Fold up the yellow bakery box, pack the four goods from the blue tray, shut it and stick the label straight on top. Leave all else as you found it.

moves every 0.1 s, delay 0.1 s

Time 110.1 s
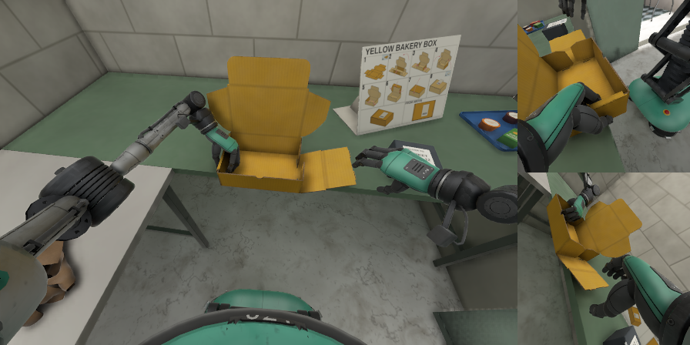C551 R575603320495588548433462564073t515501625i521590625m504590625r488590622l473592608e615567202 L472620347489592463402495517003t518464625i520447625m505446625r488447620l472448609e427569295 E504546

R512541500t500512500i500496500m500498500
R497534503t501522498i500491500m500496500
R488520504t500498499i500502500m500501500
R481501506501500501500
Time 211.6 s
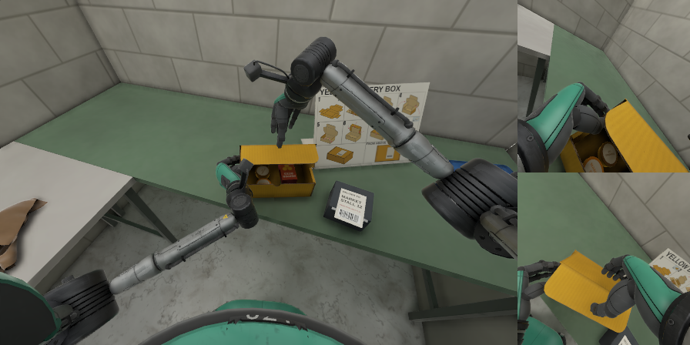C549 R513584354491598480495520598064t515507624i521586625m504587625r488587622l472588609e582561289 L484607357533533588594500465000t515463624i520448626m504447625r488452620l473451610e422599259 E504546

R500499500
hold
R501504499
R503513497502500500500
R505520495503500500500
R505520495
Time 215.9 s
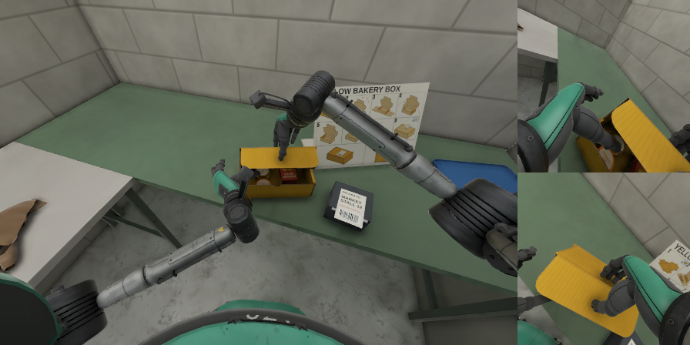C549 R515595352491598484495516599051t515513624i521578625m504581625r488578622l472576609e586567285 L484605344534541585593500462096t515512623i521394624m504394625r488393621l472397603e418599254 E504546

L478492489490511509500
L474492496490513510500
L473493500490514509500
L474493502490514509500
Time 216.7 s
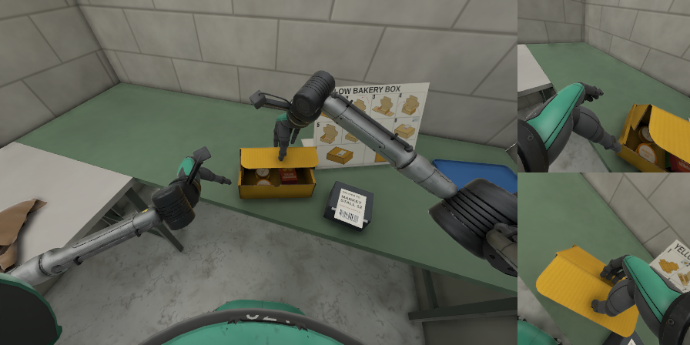C549 R515595352491598484495516599051t515513624i521578625m504580625r488578622l472576609e586567284 L465600341546571553569509428096t515512623i521394624m504394626r488393621l472397603e388575253 E504546

R500501499501501500500l500499500 L488497512495516509500
R500504498504501501500 L492497514496517509500
R501506496506500501500 L495498516497518509500
R501507496506500500500 L499499517498518508500
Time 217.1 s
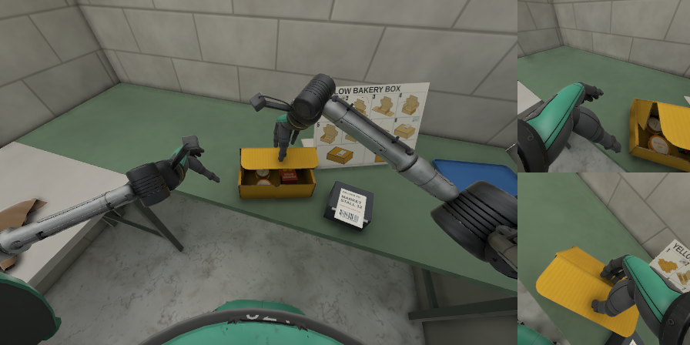C549 R515596352490599489495511599050t515513624i521577625m504579625r488578622l472575609e587568283 L462600346547580537548512413096t515512623i521394624m504394626r488393621l472397603e382565255 E504546

R500507496506500500500 L501500519499518508500
R500507496507500500500 L503500521500518507500
R500506497505500500500 L504501521500518507500
L504501521500518507500
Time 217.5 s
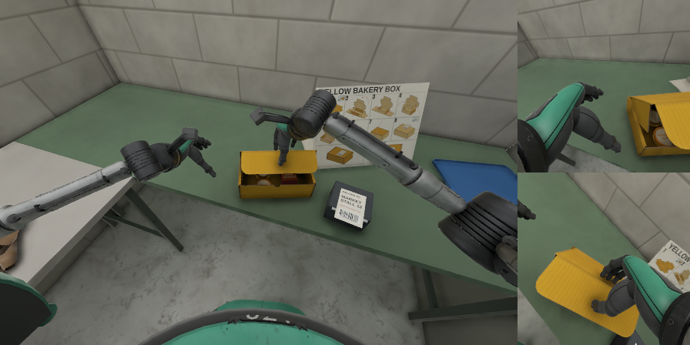C549 R515598351490599498495502600050t515513624i521577625m504579625r488578622l472575609e590570280 L463600354547585523522514404096t515512623i521394624m504394626r488393621l472397603e383563260 E504546

R500502499501500500500 L504501520500518507500
L504500521501518507500
R500502500 L504500521501518507500
L504501521500518508500
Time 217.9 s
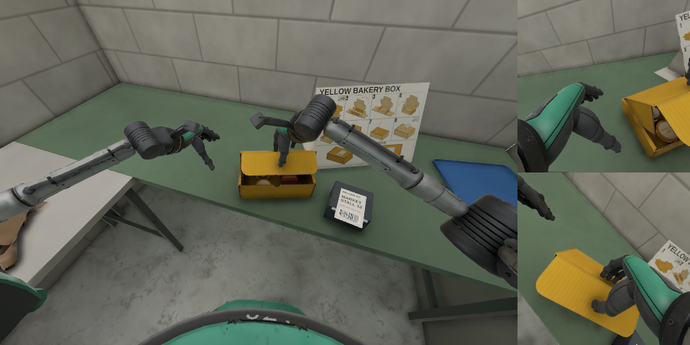C549 R515599350490600499495501600050t515513624i521577625m504579625r488578622l472575609e590571279 L464601362542590512495515401096t515512623i521394624m504394626r488393621l472397603e386562268 E504546

L505501520500518508500
L505502520500519508500
L506503520501519507500
L509505519501518507500
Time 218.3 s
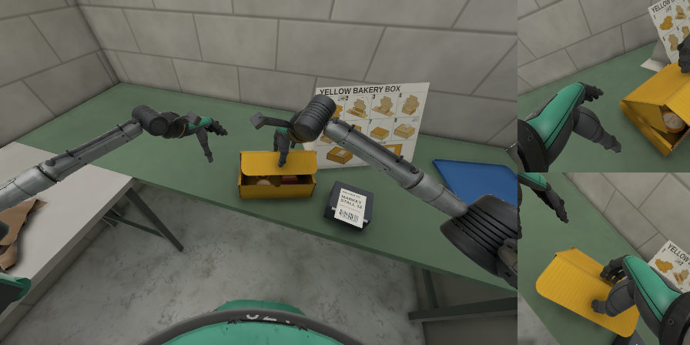C549 R515599350490600499495501600050t515513624i521577625m504579625r488578622l472575609e590571279 L466602370534594501467513407096t515512623i521394624m504394626r488393621l472397603e393562278 E504546

L513510517502518506500
L518514516503519506500
L523520515504519505500
L529524514505519504500
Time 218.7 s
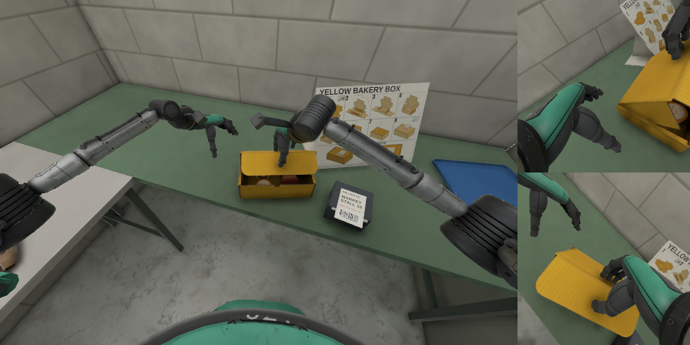C549 R515599350490600499495501600050t515513624i521577625m504579625r488578622l472575609e590571279 L473607377526597496442512420096t515512623i521394624m504394626r488393621l472397603e404565287 E504546

L531529512506517503500
L530530510506515502500
L521532505504511502500
L510532499502506501500
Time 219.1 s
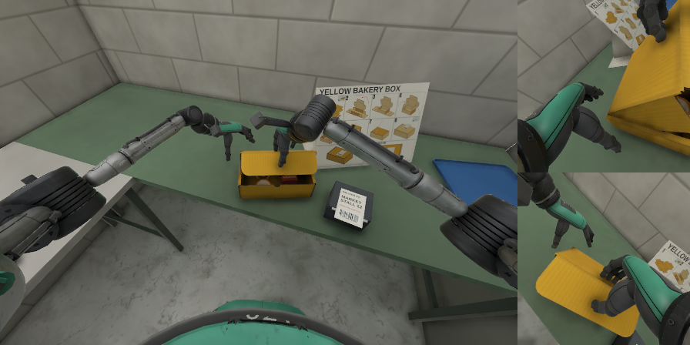C549 R515599350490599499495501600050t515513624i521577625m504579625r488578622l472575609e590571279 L485620381522597497425515435096t515512623i521394624m504394626r488393621l472397603e419569293 E504546

L502528494
L500519491501500500500
L500511492
hold
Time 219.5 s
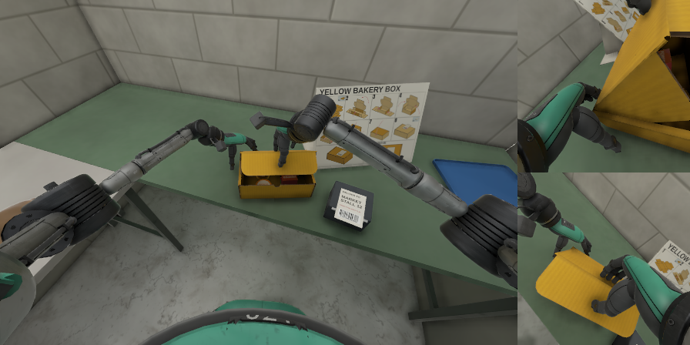C549 R515599350490600499495501600050t515513624i521577625m504579625r488578622l472575609e590571279 L486629379522598498424516437096t515512623i521394624m504394626r488393621l472397603e420573291 E504546

Rt500501500
hold
hold
R500507502505500501500
R500512504510500501500 Li500501501
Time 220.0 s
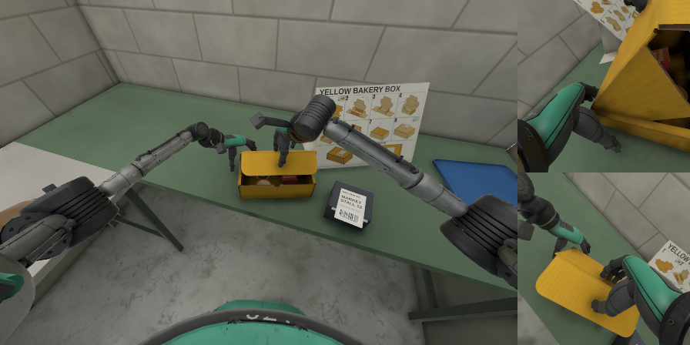C549 R515600351490599501495498600051t515512624i521577625m504579625r488578622l472575609e591571279 L486629378522598498424516437096t515512623i521393624m504394626r488393621l472397603e420573291 E504546

R500514506508500500500
R500512510
R500512513498500500500
R500511515495500500500 Li501500500
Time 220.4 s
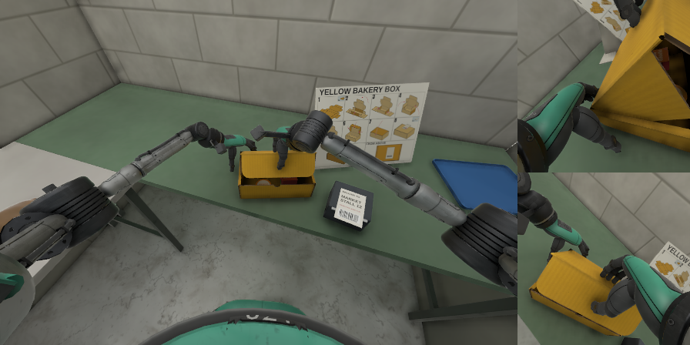C549 R515604354490599507495493600054t515509624i521577625m504579625r488578622l472575609e590573278 L485629378522598498424516437096t515512623i521395624m504394626r488393621l472397603e420573291 E504546

R500510516492500500500e490494511
R501509516491500500500
R501507511
R501504505498501500500
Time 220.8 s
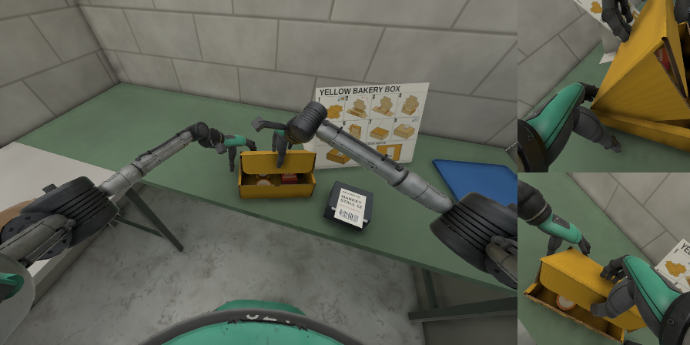C549 R515607359490599496495503600057t515506624i521577625m504579625r488578622l472575609e586571282 L486629378522598498424516437096t515512623i521394624m504394626r488393621l472397603e420573291 E504546

hold
hold
R501506499504500500500
R501510496509500500500 Li501502500
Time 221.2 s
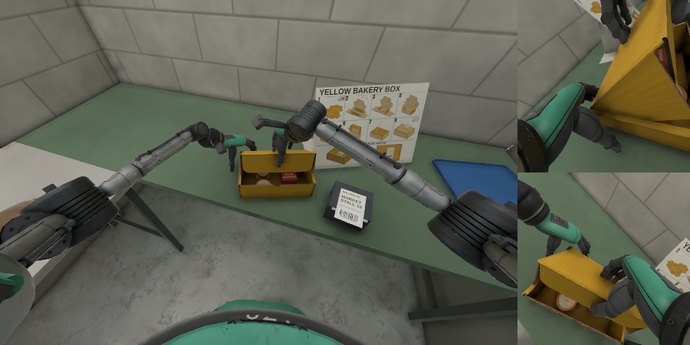C549 R515608359490599498495502600057t515506624i521577625m504579625r488578622l472575609e587572281 L486629378522598498424516437096t515512623i521394624m504394626r488393621l472397603e420573291 E504546

R501512494511501500500 Li501503501
R501512494511501500500 Li500503501
R501512495510500500500 Li500504501
R501513496510500500500 Li500505501
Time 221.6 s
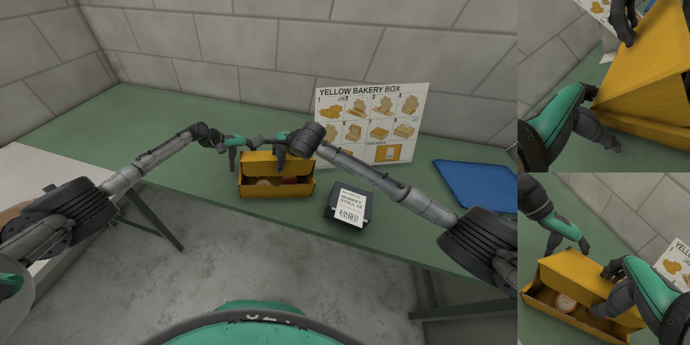C549 R515611357489599513495486599057t515506624i521577625m504579625r488578622l472575609e590576276 L486629379522598498424516436096t515512623i521397625m504394626r488393621l472397603e420573291 E504546

R501513496511500500500 Li500505501
R501513496511500500500 Li500505502
R501513497511501500500 Li500507502
R501512497510501500500 Li501506502
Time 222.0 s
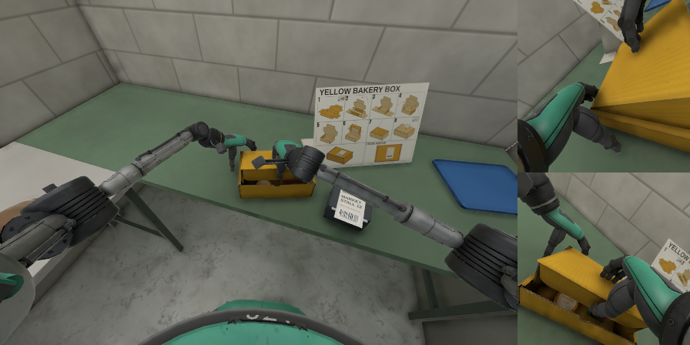C549 R515616355489595528495471596057t515506624i521577625m504580625r488578622l472575609e592580270 L486628379522598498424516436096t515512623i520400626m504394626r488393621l472397603e420573291 E504546

R501509499506500500500 Li501506501
hold
hold
Li501504501
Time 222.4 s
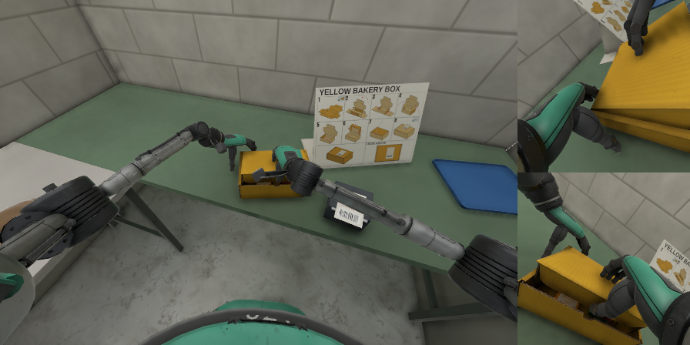C549 R515617354489594534495466594057t515506624i521577625m504580625r488578622l472575609e593581268 L486628379522598498425516436096t515512623i521402626m504394626r488393621l472397603e420573291 E504546

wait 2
R501502499497500500500t500504500m500499500 Li501505501
R502501497494500500500t499500500m500499500
R502501496492500501500t500499500i500501500m500499500r500501500l500501500e503493505
R502502495492499501500t500499500i500501500m499500500r500501500l500502500 L499500500i500505501
R501503494491499500500i500502500m499500500r500502500l500503500 L499490502500500500500e496493503
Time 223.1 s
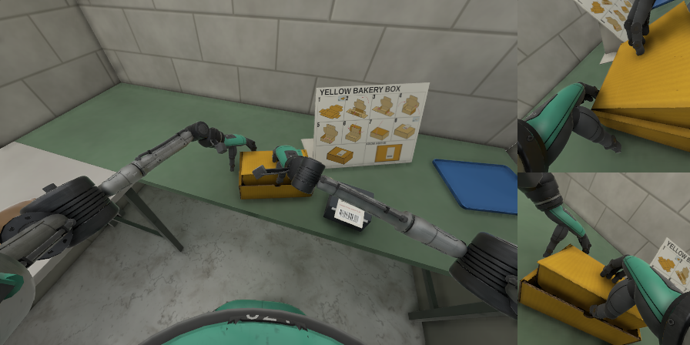C549 R515617353488596527495473596065t514502624i521579625m504584625r488581622l473575609e594579269 L486629378522598498424516436096t515512623i521405626m504394626r488393621l472397603e420573291 E504546

R501504494491500500500t500501500i500502500m500499500r500501500l500504500 L498479504500499500500
R500505494491500500500t500496500i500512500m500506500r500511500l500512500 L495472503500498500500i500498500
R500506494490500499500t500490500i500519499m500512500r500514499l500517498 L492471499499496500500i500489498
R500505494490500499500t501486499i500517500m500519499r500519499l500517495 L483468490498490499500i500487497
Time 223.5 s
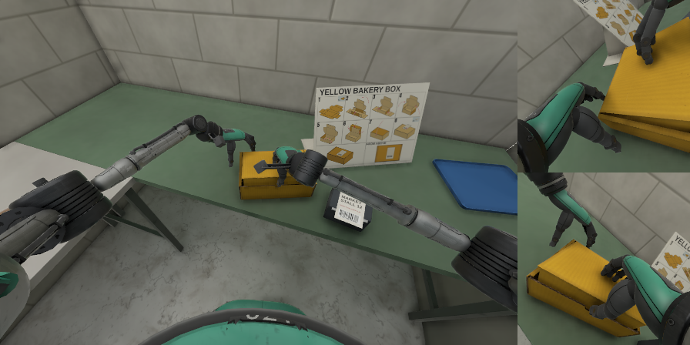C549 R516619350488598516494484598075t515499624i521588626m504591625r488589622l472586610e593578270 L484621379522598498426515435096t515512623i521407627m504394626r488393621l472397603e415569292 E504546

R500505496491500500500i500512499m500519499r500514499l500511495 L475466481496485499500i500490497
R500507497491500500500t500497500m500514499r500508500 L471468477495483500500
R500508498491500499500m500507500l499507497 L475472479495485500500
R500509498491500499500m500502501l499507497 L485483487497491500500i500499500
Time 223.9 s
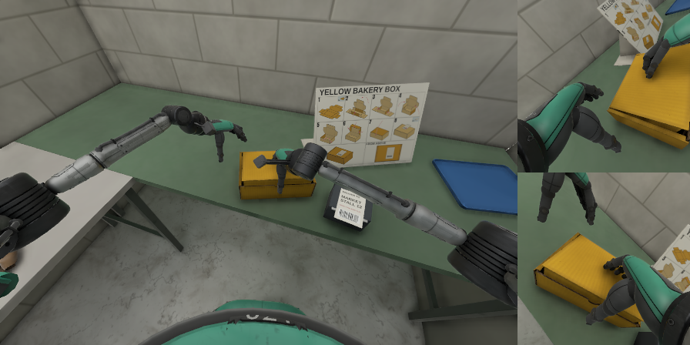C549 R516620348489599504494495600096t515488623i521604625m504612624r487605621l473597606e592577273 L474607372522597498441512420096t515512623i521395624m504394626r488393621l472397603e399563284 E504546

R500508499491500500500m500499501 L495494496
R500506500m500496501
Rm500493502
Rm500491502
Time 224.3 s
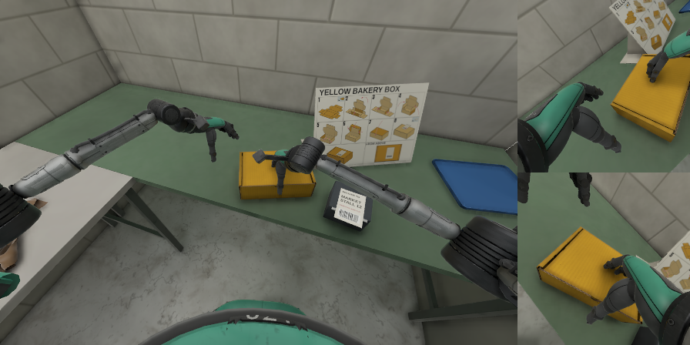C549 R515621348490599497494502600096t515489623i521604625m504614623r487605621l472603603e591577274 L471604370522597498445510417096t515512623i521394624m504394626r488393621l472397603e397562283 E504546

Rm500490503
Rm500488503
Rm500487503
Rm500485503
Rm500484503
Rm500483503
Rm500482503 L500500501
Rm500481503
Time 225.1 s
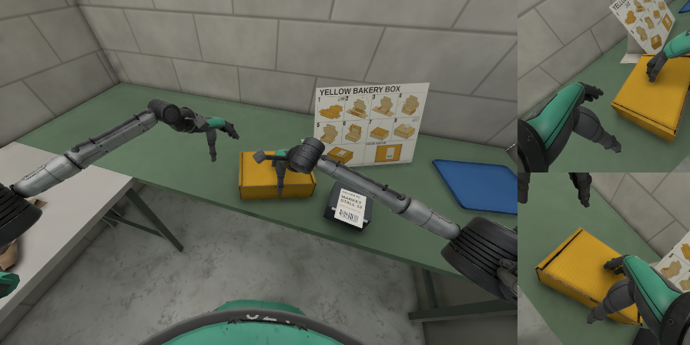C549 R516621348490599498494501600096t515490624i521604625m504610624r487605621l472603603e591577274 L472604370522597497445510417096t515512623i521394624m504394626r488393621l472397603e398562283 E504546

Rm500482503
Rm500482503
hold
R501502496t500509501i500492501m500489501r500494500l500498501 L500500493501499500500t500495501i500509501m500506499r500506500l500505503
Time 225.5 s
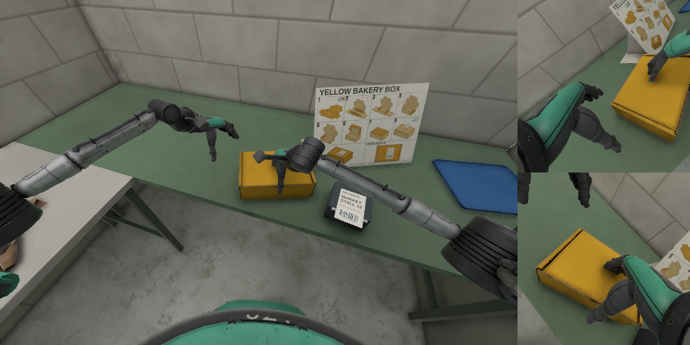C549 R516621348490599498494501600096t515489623i521604625m504604625r487605621l472603603e591577274 L472604370522597497445510417096t515512623i521394624m504394626r488393621l472397603e398562283 E504546

R501492494t500514501i500486501m500488500r500489500l500493503 L500501481502496500500t500489501i500514501m500511499r500511500l500509505
R504484492497500500500t500514501i500487501m500488500r500488500l500493504 L499503471503494501500t500488501i500514501m500512500r500512500l500510505
R510478489501499500500t500511500i500489500m500489500r500488500 L498503464504493502500t500487500i500512500m500513500r500512500l500510504
R522483483505497500500t500511500i500490500m500488500r500488500l500494503 L498503461504492502500t500488500i500505500m500512501r500512500l500508502e479493476
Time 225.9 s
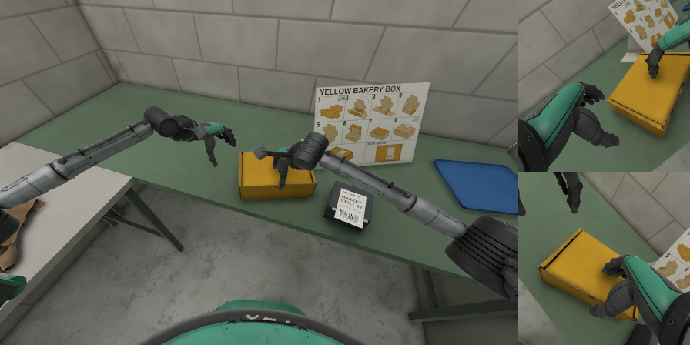C549 R517615345490599497493502600069t515505625i521588626m504590626r488592622l472596606e594575272 L471605359521598503451513414075t515499624i521411626m504407625r488407622l472408608e391562275 E504546

R535489476508496500500t500512500i500491500m500488500r500488500l500493503 L499503460504492502500t500494500i500504500m500505500r500505500l500505501e480492476
R543494471510495501500t500511500i500490500m500488500r500488500l500491502 L500504460504492502500t500499500i500500499r500504500
R544495469511495501500t500509500i500489500m500488500r500488500l500489501e549474451 L500504461504492502500t500491500i500506500m500502500r500502500l499498499
R541495470510495501500t500509500i500494500m500495500r500490500l500488500 L499503463503493501500t500498500i500502500l499495499
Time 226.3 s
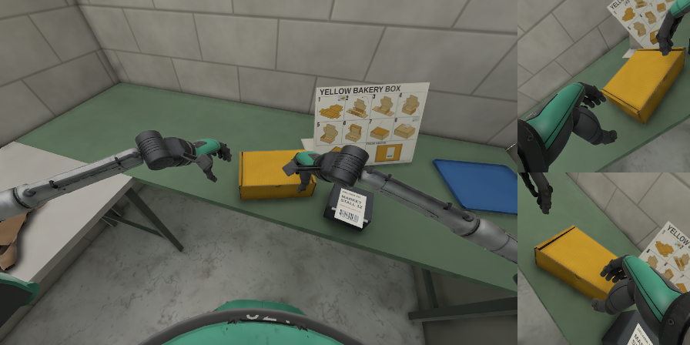C549 R533612334489599510487488598042t515518625i521576626m504574626r488577622l472585609e612569256 L470607343517598512462518409063t515492624i521415625m504413625r488414622l473416611e383559265 E504546

R537495473509495500500t500502500i500494500m500495500r500495500l500489500 L499503466503494501500t500492500i500505500l499497499
R527497480507496500500t500503500r500497500l500495500 L499502475502495501500t500503500i500499500l499497499
R513499491t500503499i500495499m500498499l500494500 L499501488501497501500l499498499
Rt501513497i499492498m500496499 Ll499497499
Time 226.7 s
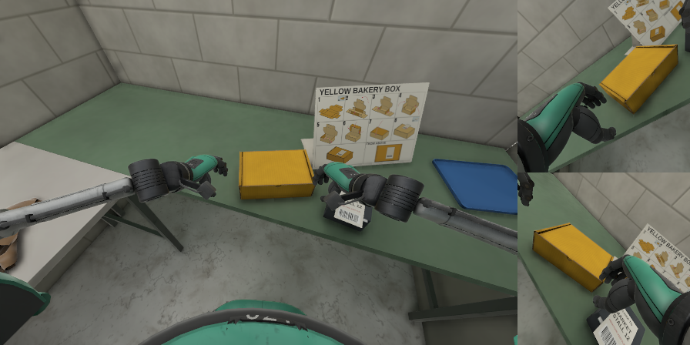C549 R545610327488597520482478596032t515523625i521569626m504570625r488570622l472575609e623557242 L470608333515597517468521408058t515489624i521417625m504415625r488415622l473416611e380558260 E504546

R500501502t500502500i500500499m499500500 L500501502
Ri500502500
Ri500504501m500501500 B500501497
B498503488
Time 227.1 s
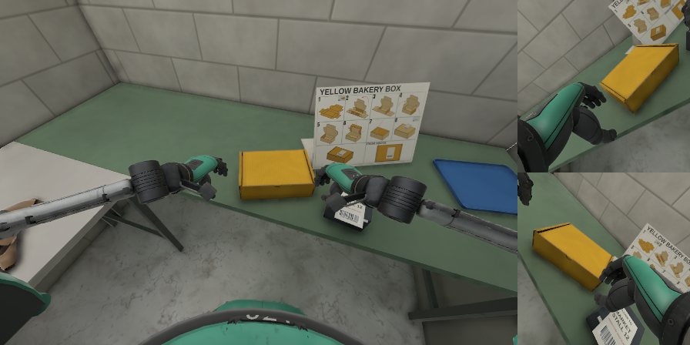C549 R545610327487597519482479596028t515526624i521569625m504569625r488570622l472572609e623557242 L470608333515597517468521407060t515491624i521416625m504415625r488415622l473416611e380558260 E504546

Rt500499500 B497507474
B496511460
R499499499 B495515448
B493517439
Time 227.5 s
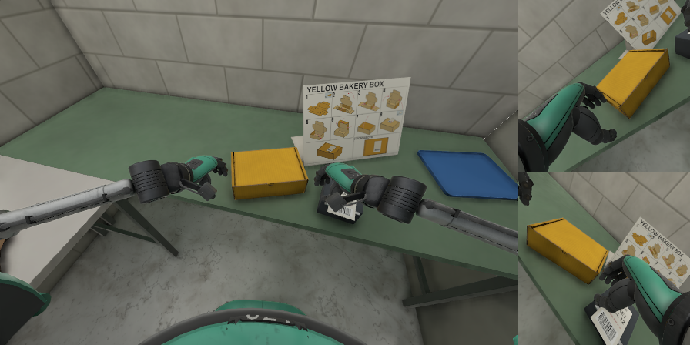C549 R545610327487597519482479596029t515525624i521569625m504569625r488570622l472572609e622557242 L470608333515597517468521407060t515491624i521416625m504415625r488415622l473416611e380558260 E504546

B492519431
B492521425
B492522422
B493522423
